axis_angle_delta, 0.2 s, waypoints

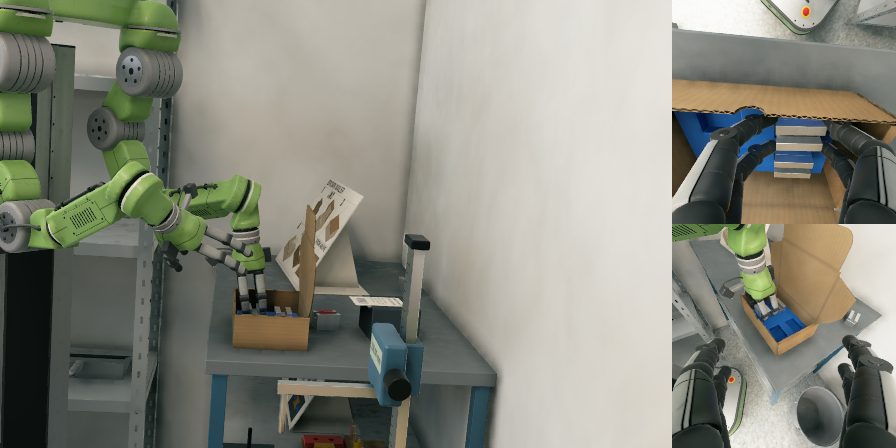R 445 -47 196, 9 82 -57, 99 -1 13, 126, tips 18 -74 147, 18 74 147, -18 74 147, -18 -74 147. L 404 190 44, 14 10 -99, -59 81 0, 49, tips 18 50 147, 18 -14 148, -18 -15 147, -18 51 146. Base. Camera 1371 -1410 537, -44 89 -15, 89 45 8

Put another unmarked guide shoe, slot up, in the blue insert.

right position: 0.0 0.0 0.0
left position: -0.3 0.3 -0.2; gripper: 3.6; thumb: 0.1 -0.2 -0.1; index: 0.0 0.3 -0.2; middle: 0.0 0.3 -0.1; ring: 0.0 -0.3 0.0
base: 0.0 0.0 0.0
